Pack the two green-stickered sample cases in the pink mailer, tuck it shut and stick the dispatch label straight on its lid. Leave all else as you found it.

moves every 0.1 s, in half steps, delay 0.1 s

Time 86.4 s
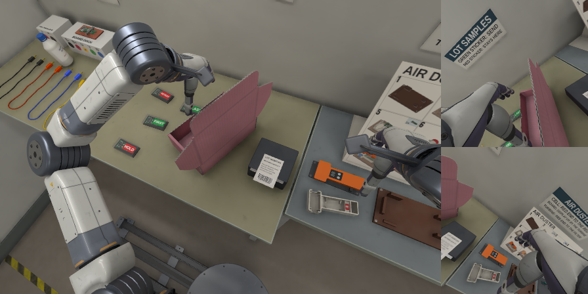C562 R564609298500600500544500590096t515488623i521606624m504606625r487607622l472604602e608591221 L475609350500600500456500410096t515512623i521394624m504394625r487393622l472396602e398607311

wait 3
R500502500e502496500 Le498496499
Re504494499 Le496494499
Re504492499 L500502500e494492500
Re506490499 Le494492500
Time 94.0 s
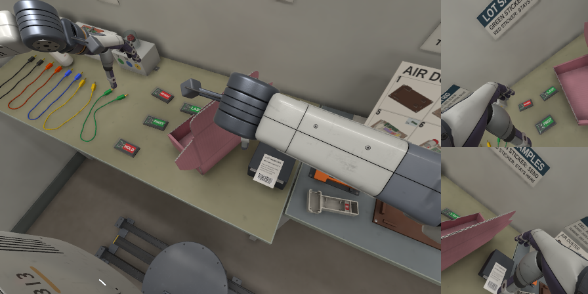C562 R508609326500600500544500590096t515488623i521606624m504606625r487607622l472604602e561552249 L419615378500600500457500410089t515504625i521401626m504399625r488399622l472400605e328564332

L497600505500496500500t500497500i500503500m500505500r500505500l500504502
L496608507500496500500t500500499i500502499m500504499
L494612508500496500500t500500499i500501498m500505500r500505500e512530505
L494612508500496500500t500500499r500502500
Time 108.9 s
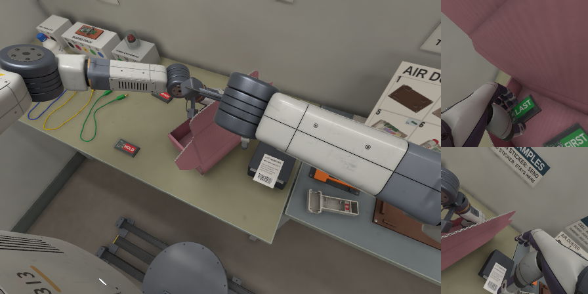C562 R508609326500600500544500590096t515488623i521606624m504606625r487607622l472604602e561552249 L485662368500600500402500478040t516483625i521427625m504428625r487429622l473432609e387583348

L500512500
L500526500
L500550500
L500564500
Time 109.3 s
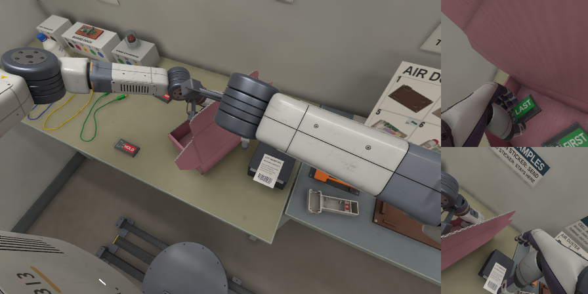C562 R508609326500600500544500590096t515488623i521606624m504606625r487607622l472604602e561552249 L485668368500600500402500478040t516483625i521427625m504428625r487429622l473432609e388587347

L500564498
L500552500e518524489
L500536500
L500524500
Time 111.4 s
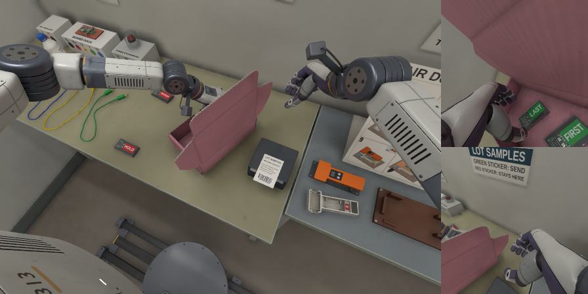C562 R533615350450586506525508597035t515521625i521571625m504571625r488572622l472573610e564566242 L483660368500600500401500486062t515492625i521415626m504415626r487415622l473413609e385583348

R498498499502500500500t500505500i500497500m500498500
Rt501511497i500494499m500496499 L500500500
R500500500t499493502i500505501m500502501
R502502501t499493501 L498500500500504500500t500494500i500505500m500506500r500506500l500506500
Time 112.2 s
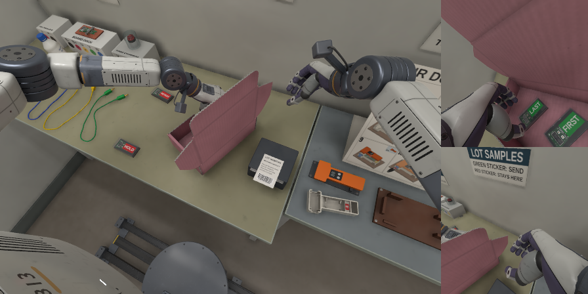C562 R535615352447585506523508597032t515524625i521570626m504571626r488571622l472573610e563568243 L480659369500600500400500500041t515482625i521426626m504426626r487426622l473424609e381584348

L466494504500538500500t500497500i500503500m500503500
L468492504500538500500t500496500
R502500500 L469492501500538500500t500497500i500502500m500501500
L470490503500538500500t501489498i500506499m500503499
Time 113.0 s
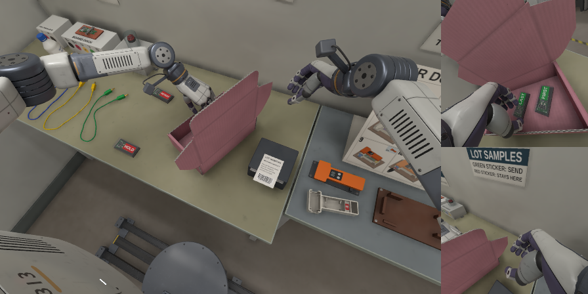C562 R535615352447585506523508597032t515523625i521570625m504571626r488571622l472573610e563568243 L466656370501600500414500552031t515476624i521429625m504429625r487428622l473426609e379587347

L466492504500538502500e514490505
L468494504500536502500e514488505
L470500505500532502500
L474510504498528500500
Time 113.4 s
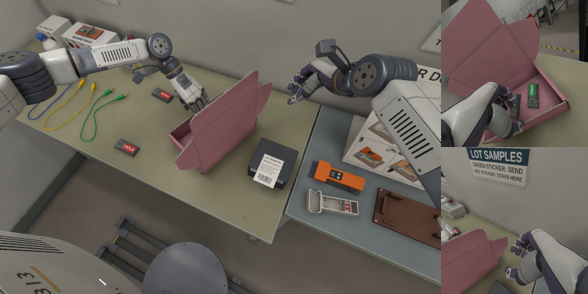C562 R535615352447585506523508597032t515523625i521570625m504571626r488571622l472573610e563567243 L459654371500600500431500572034t515477624i521429625m504428625r487428622l473426609e381585347

L484518504498518500500
L494524501
L500518500
hold
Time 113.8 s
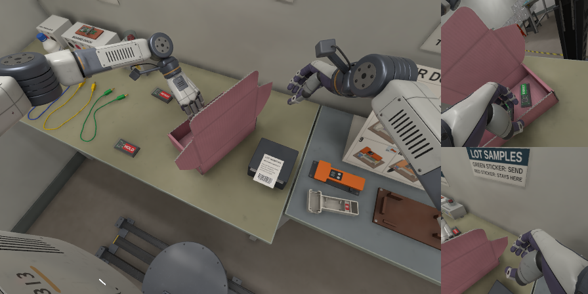C562 R535615352447585506523508597032t515523625i521570625m504571626r488571622l472573610e563567243 L456658372500600499439500579034t515477624i521429625m504428625r487428622l473426609e384587347

hold
hold
L500512500t500496500i500504500m500505500r500505500l500505500
L500526502
L500542500t500496500i500504500m500505500r500506500l500505500
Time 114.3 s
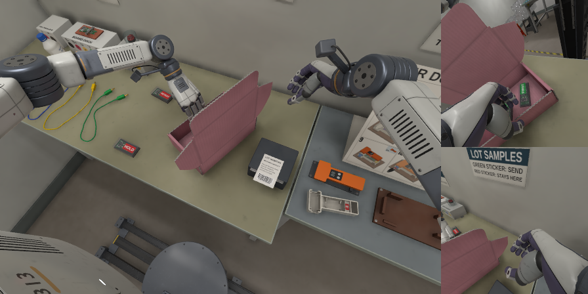C562 R535615352447585506523507597032t515523625i521570625m504571626r488571622l472573610e563567243 L456660372500600500439500579030t515476624i521430625m504431625r487430622l473429609e385589346

L500550502t500497500i500504500m500505500r500506500l500505500
L500546500t500497500i500504500m500505500r500506500l500505500
L500534500t500497500i500504500m500505500r500506500l500505500
L500518500t500496500i500504500m500505500r500506500l500505500
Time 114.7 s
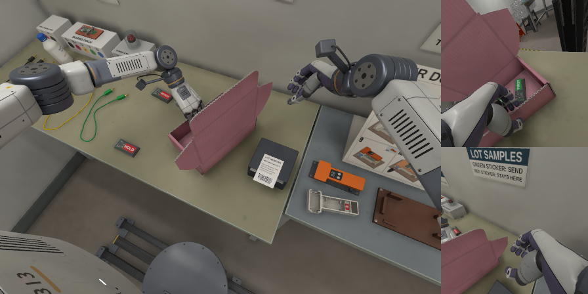C562 R535615352447585506523508597032t515523625i521570625m504571626r488571622l472573610e563567243 L456669372500600499439500579020t515472624i521435625m504437625r487438622l473435609e388593344

Lt500496500i500504500m500505500r500506500l500505500
Lt500496500i500505500m500505500r500506500l500505500
Lt500496500i500505500m500505500r500506500l500505500
Lt500496500i500505500m500505500r500505500l500505500
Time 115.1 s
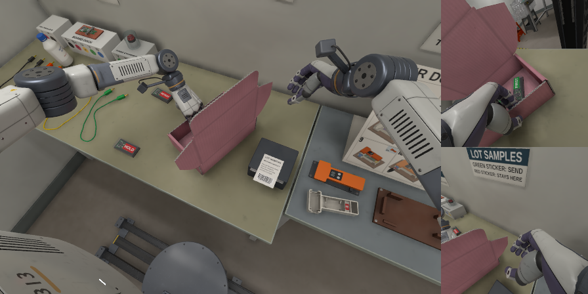C562 R535615352447585506523507597032t515523625i521570625m504571626r488571622l472573610e563567243 L456671372500600500439500579010t515467624i521441625m504443626r487445622l472441609e389594344

Lt500496500i500505500m500506500l500505500
Lt500496500i500505500
Lt499496500i500505500m500501499
Lt499496500i500503500
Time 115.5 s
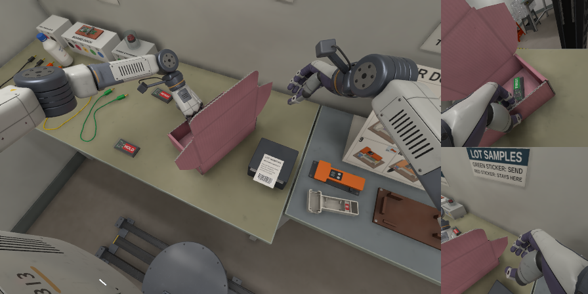C562 R535615352447585506523507597032t515523625i521570625m504571626r488571622l472573610e563567243 L456671372500600500439500579001t516463624i521446626m504448626r487448622l472447609e389594344

Lt500496498i500503498m500504498r501502499l500504500
Lt501488496i499507497m500507498r501503499
Lt502481492i499511495m500508497r501504498
Lt502480492
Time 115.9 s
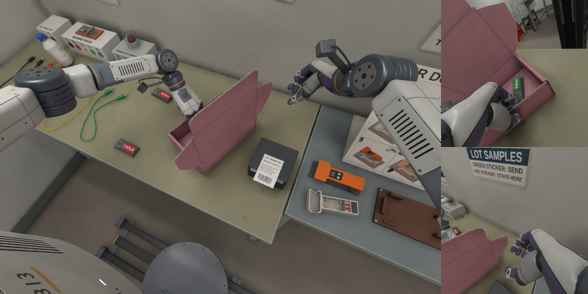C562 R535615352447585506523508597032t515523625i521570625m504571626r488571622l472573610e563567243 L456671372500600500439500579000t515462624i521447625m504449626r488449622l472450609e389594344

L499500496500498500500t502479492i499511496m501507497
L496500493500492500500
L493500487500484500500r500502499e462494505
L489500482500478500500i499511495
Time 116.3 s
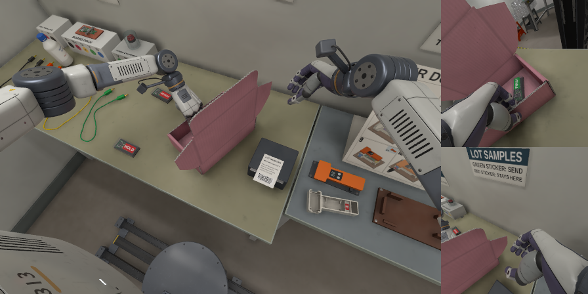C562 R535615352447585506523508597032t515523625i521570625m504571626r488571622l472573610e563567243 L456671371500600500436500577000t515461624i521448625m504449626r488450622l472450609e385593344

L487500472500470500500t503479491l501502499
L487500466500464500500
L489500464500460500500i499509496
L491500463500458500500
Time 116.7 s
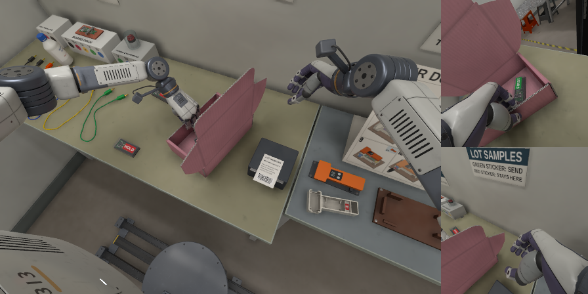C562 R535615352447585506523508597032t515523625i521570625m504571626r488571622l472573610e563568243 L453671366499600500421499561000t515462624i521449625m504449626r487449622l472450609e371592344

L493500465500458498500
L495500464500460498500e449486494
L498500466500460500500e460480498
L500500465500458500500i499507497e469480499
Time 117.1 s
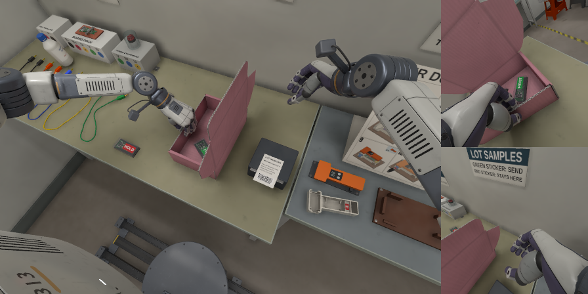C562 R535615352447585506523508597032t515523625i521570625m504571626r488571622l472573610e563567243 L452671358500600501407500536000t515463624i521450625m504449626r487449622l472450610e360590343

L502502465498458500500e475482500
L503502464498458500500
L508502465500458498500
L509502463500456498500t504477491i499505498
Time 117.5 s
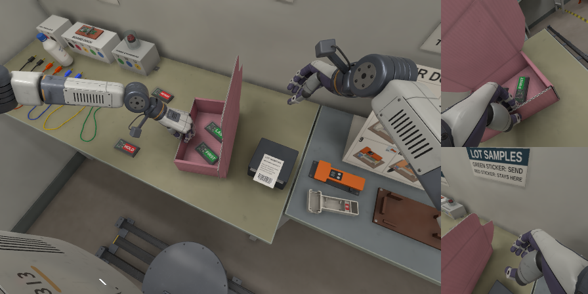C562 R535615352447585506523508597032t515523625i521570625m504571626r488571622l472573610e563568243 L452671351499600500400499509000t514463624i521451624m504450626r487448622l472449610e356586343

L512502466498458500500m500505498l502504499
L515502468498458500500
L516502471500456500500t505476490
L517502475500456500500m501505497l502505498
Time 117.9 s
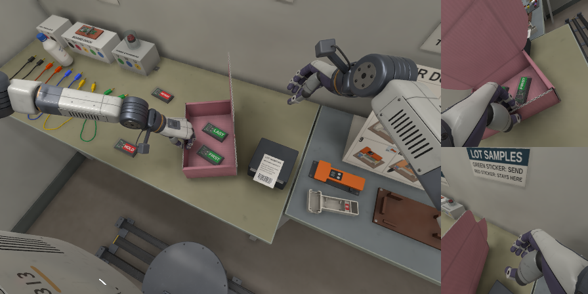C562 R535615352447585506523508597032t515523625i521570625m504571626r488571622l472573610e563568243 L455671344500600500402500481000t514464624i521451624m504449626r487448622l472448611e354594339

L519502477500456500500i500504498
L521502478500454500500
L522500480500454500500l501505498
L522500482500456500500t505476491
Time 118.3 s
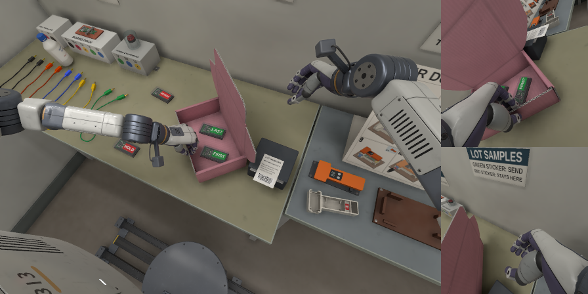C562 R535615352447585506523508597032t515523625i521570625m504571626r488571622l472573610e563568243 L459671339500600499412500453000t515463624i521450624m504449626r487448622l473448610e357604335

L523502486502456500500i499506498m500506497l500503499
L523502486502458500500
L525500485500458500500
L528502487500458500500i500504498m500505498
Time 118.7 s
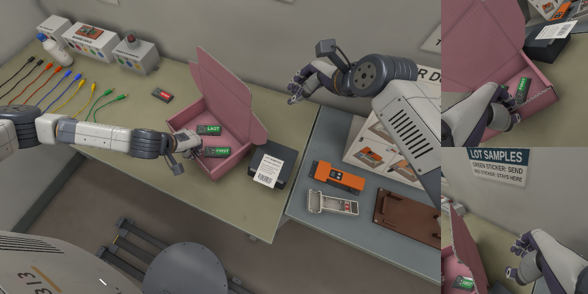C562 R535615352447585506523508597032t515523625i521570625m504571626r488571622l472573610e563568243 L463671336500600500430500429000t515463625i521450625m504449626r487448622l472449610e365613330

L529502491500458500500t505476490e553532483
L527500493500460500500t505476490e554526485
L524502496500464502500l501505498
L518502498500470500500
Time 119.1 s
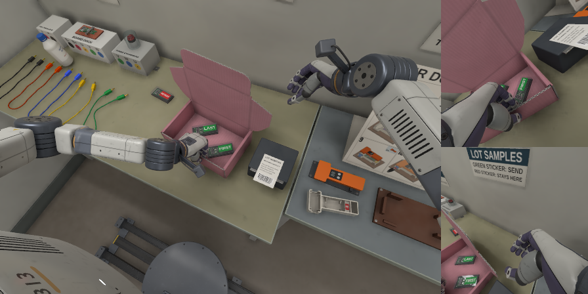C562 R535615352447585506523508597032t515523625i521570625m504571626r488571622l472573610e563567243 L469670334500600500452500412000t515463624i521449625m503449626r487448622l472449610e375619327

L512500499500480500500i499506498m501506497l501503499
L508502500502486500500
hold
hold
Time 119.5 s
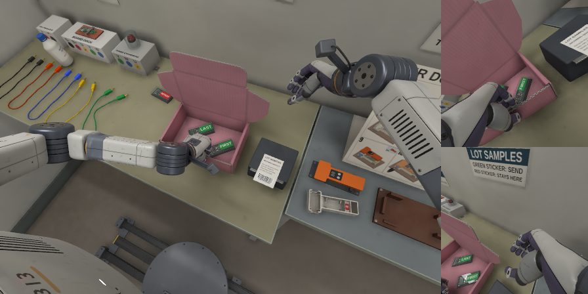C562 R535615352447585506523508597032t515523625i521570625m504571626r488571622l472573610e563567243 L471671334500600500464500407000t516462624i521449625m504449626r487449622l472450610e379621325

L500502500500498500500
L500502500500496500500
L500502502500492500500
L502500501500488500500
L502500501500488500500
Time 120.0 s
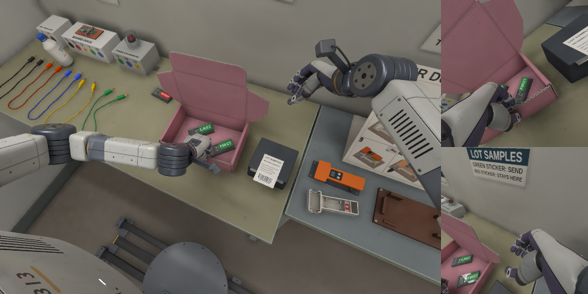C562 R535615352447585506523507597032t515523625i521570625m504571626r488571622l472573610e563567243 L471671334500600500466500406000t515463624i521450625m504449626r487449622l472449610e380622325

L502502501500488500500
L500502502500490500500
L500502502500492500500
Li500504498
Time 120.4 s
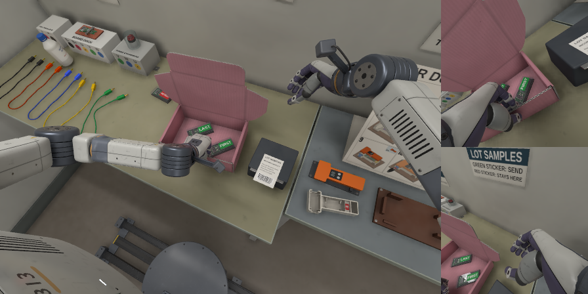C562 R535615352447585506523507597032t515523625i521570625m504571626r488571622l472573610e563567243 L472671334500600500472500404000t515463624i521450625m504449626r487448622l472449610e382622324

hold
hold
R493504506500502500500 L500500500t502488496i499502500m500503499r500502499l500502499
R486510512500504500500 Lt500501500i499500500m500501500r500501500l499500500
